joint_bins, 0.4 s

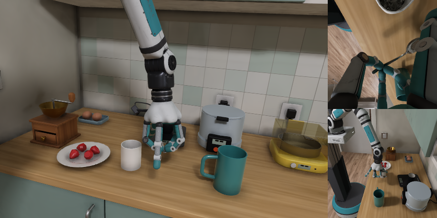R joints 32 52 98 -19 32 54, 495 -317 1008, -10 -14 -98, 36 -93 10, 5, tips 0 -9 132, 115 -38 127, 6 8 133, -7 9 133, -87 -28 148. Torso joints 933. Camera -78 -456 1324, 92 24 -30, 27 -96 6

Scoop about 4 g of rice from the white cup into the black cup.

89 107 144 43 158 145 0 128 128 128 128 128 128 128 128 128 128 128 128 128 128 128 128
